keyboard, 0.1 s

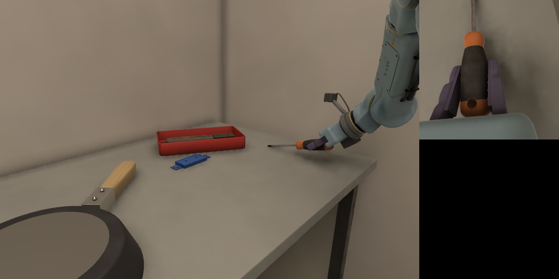R 294 248 726, -53 64 56, 72 0 69, 32. Camera 293, 0 31 95, 100 1 0

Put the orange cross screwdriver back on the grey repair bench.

> f7 s1 x32
